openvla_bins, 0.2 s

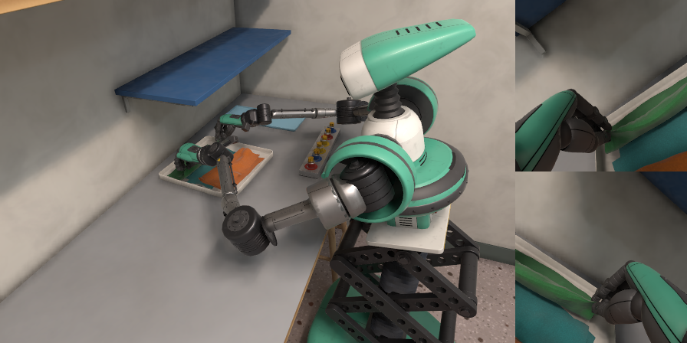R -151 -132 1442, -44 67 60, -82 -58 5, 0, tips 14 40 125, 21 52 126, 4 50 126, -12 48 122, -28 49 109. L -249 -25 1291, -34 54 77, 75 65 -12, 0, tips 15 -39 125, 23 -51 126, 4 -51 126, -13 -47 121, -28 -49 109. Base. Camera 760, -5 -83 -56

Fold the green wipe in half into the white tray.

129 129 128 128 128 128 0 128 128 128 128 128 128 128 128 128 128 128 128 128 128 128 129 129 128 127 128 128 0 128 128 128 128 128 128 128 128 128 128 128 128 128 128 128 128 128 128
